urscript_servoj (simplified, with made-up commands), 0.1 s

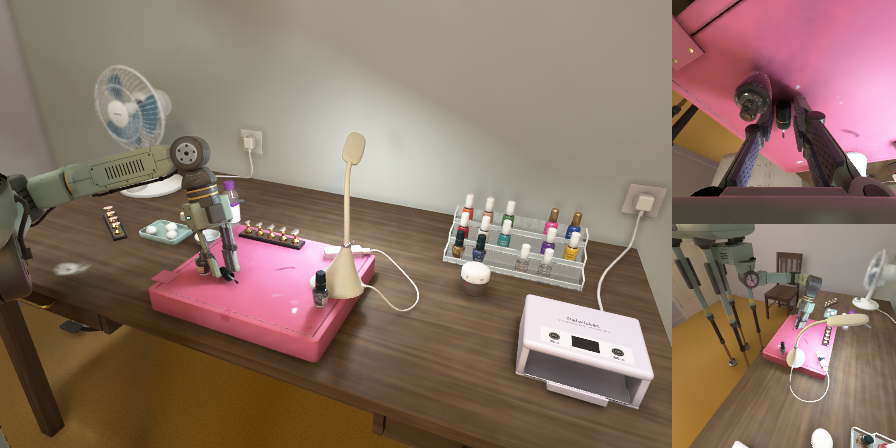R joints -56 80 80 119 78 92 -127, 615 -91 75, -15 -31 -94, 89 -45 0, 25. Torso joints 561. Camera -56 -601 593, 83 31 -45, 36 -93 2
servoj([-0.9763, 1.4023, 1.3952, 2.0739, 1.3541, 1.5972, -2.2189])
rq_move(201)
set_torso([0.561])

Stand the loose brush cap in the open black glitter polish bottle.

rq_move(228)
